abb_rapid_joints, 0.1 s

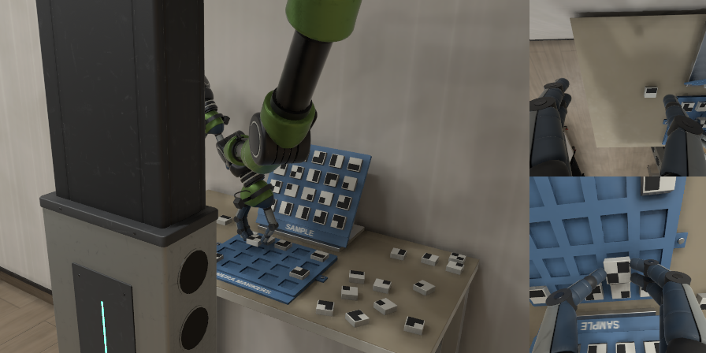R joints -49 27 50 -26 -108 -42, 429 115 48, 0 0 -100, 1 100 0, 32, tips 0 -24 145, 12 24 146, -12 24 146. L joints 25 36 54 36 -111 65, 614 401 157, -1 0 -100, -13 -99 0, 126, tips 0 75 145, 12 -74 147, -12 -74 147. Torso joints 775. Base. Camera -629 -540 632, 81 49 -32, 52 -85 3
T_ROB_R: MoveAbsJ [-49.5,27.4,50.3,-25.9,-108.4,-41.5], vmax, fine, tool0;
T_ROB_R: g_MoveTo 31.5;
T_ROB_R: Set_thumb [0.0,-24.3,145.3];
T_ROB_R: Set_index [11.5,24.3,146.3];
T_ROB_R: Set_middle [-11.5,24.3,146.3];
T_ROB_L: MoveAbsJ [24.6,36.3,54.3,35.5,-110.6,65.0], vmax, fine, tool0;
T_ROB_L: g_MoveTo 126.1;
T_ROB_L: Set_thumb [0.0,75.2,145.4];
T_ROB_L: Set_index [11.5,-74.1,146.5];
T_ROB_L: Set_middle [-11.5,-74.1,146.5];
Set_torso [775.4];
Set_base [0.0,0.0,0.0];

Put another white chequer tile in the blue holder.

T_ROB_R: MoveAbsJ [-49.5,27.8,49.3,-25.4,-107.7,-40.8], vmax, fine, tool0;
T_ROB_R: g_MoveTo 17.0;
T_ROB_R: Set_thumb [0.0,-18.3,143.8];
T_ROB_R: Set_index [11.5,18.8,145.3];
T_ROB_R: Set_middle [-11.5,18.8,145.3];
Set_base [-0.2,0.0,0.0];
